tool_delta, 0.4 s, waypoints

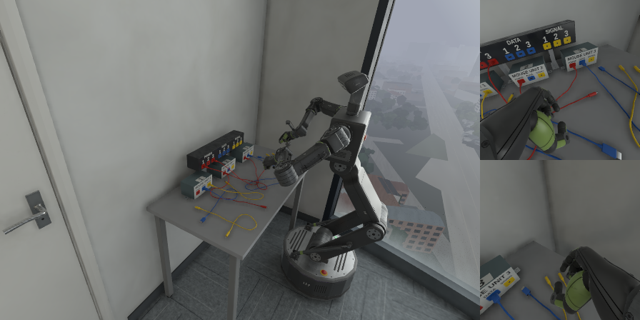R 325 712 1695, -63 77 12, 18 0 98, 11, tips 17 29 106, 18 65 108, 7 44 74, -10 40 66, -22 39 60. L 239 773 1396, 18 91 36, 89 0 -46, 11, tips 17 -28 106, 18 -66 108, 6 -43 74, -10 -40 66, -21 -39 59. Base. Camera 1609, 2 46 89, 100 -5 0

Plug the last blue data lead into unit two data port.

R500500500500500500499t500500500i500500500m500500500r500500500l500500499 L527549534480500546501t500500500i500500500m500500499r500500500l501500499 B500500500
